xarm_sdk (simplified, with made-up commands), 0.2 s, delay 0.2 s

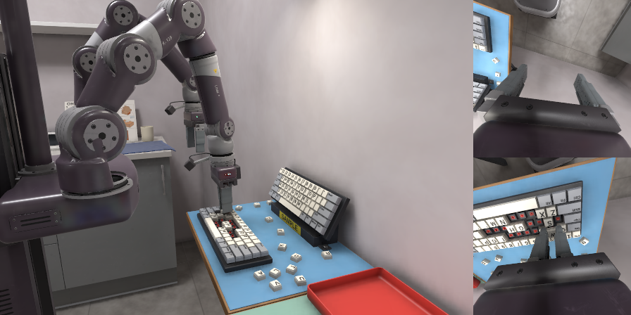R 376 -94 50, 5 -1 -100, 13 99 0, 17. L 382 178 177, 0 0 -100, 0 100 0, 94. Base. Camera 67 -816 369, 42 88 -22, 90 -44 -2
right.set_servo_cartesian([375.8, -94.4, 49.9, 180.0, 2.9, 172.6])
right.set_gripper_position(152)
left.set_servo_cartesian([382.2, 178.4, 177.1, 180.0, -0.1, 180.0])
left.set_gripper_position(850)
base.move(0.0, 0.0, 0.0)

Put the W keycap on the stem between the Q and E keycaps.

right.set_servo_cartesian([375.8, -94.0, 43.5, 179.9, 2.9, 172.6])
right.set_gripper_position(122)
left.set_servo_cartesian([381.8, 178.6, 177.2, 179.9, -0.1, 180.0])
base.move(0.1, 0.0, 0.0)
